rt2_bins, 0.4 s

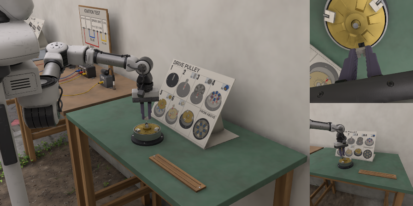R 677 116 85, -1 0 -100, -92 40 0, 16. Base. Camera 104 -1110 676, 42 83 -37, 89 -46 -4

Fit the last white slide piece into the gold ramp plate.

0 127 129 114 126 129 128 239 128 128 128
